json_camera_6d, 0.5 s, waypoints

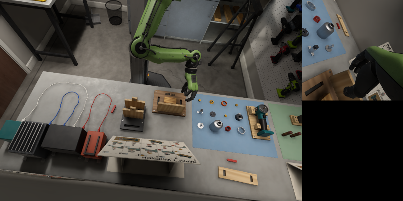R 200 -32 921, -35 61 71, 37 79 -49, 45, tips 15 17 125, 24 77 126, 6 77 126, -10 40 66. Base. Camera 940, 7 -47 -88
{"arm": {"position": [0.200, -0.032, 0.921], "rotation": [0.857, -0.092, 0.506, 0.374, 0.788, -0.489], "gripper": 0.045, "thumb": [0.015, 0.017, 0.125], "index": [0.024, 0.077, 0.126], "middle": [0.006, 0.077, 0.126], "ring": [-0.010, 0.040, 0.066]}, "base": [0.000, 0.000, 0.000]}

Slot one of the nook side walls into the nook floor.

{"arm": {"position": [0.198, -0.032, 0.921], "rotation": [0.858, -0.094, 0.505, 0.374, 0.788, -0.488], "gripper": 0.045, "thumb": [0.015, 0.017, 0.125], "index": [0.024, 0.076, 0.126], "middle": [0.006, 0.077, 0.126], "ring": [-0.010, 0.040, 0.065]}, "base": [-0.001, 0.000, -0.268]}
